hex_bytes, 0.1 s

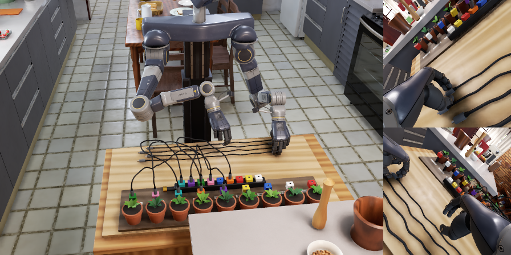R 124 1021 1391, 4 100 -3, 42 -4 -91, 26, tips 15 26 124, 23 67 125, 6 67 125, -10 40 66, -21 39 59. L 364 1096 1410, -1 100 0, -7 0 100, 16, tips 15 -31 124, 24 -62 125, 6 -63 125, -10 -40 66, -21 -39 59. Base. Camera 1125, -1 56 83, 100 2 0

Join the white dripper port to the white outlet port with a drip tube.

800800800800800800BAE800800800800800800800800800800800800800800800800800800800800800E917FF7E680080082080080081A800800800800800800800800800800
